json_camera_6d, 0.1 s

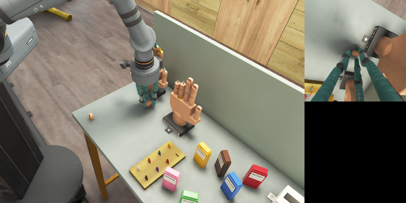R -17 -2 920, 4 64 77, -24 -74 63, 31. Base. Camera 682, 4 -70 -71
{"arm": {"position": [-0.017, -0.002, 0.920], "rotation": [-0.971, 0.208, -0.119, -0.236, -0.739, 0.631], "gripper": 0.031}, "base": [0.000, 0.000, 0.000]}

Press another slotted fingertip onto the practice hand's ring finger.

{"arm": {"position": [-0.018, 0.005, 0.927], "rotation": [-0.970, 0.211, -0.118, -0.237, -0.739, 0.631], "gripper": 0.031}, "base": [0.000, 0.000, 0.000]}
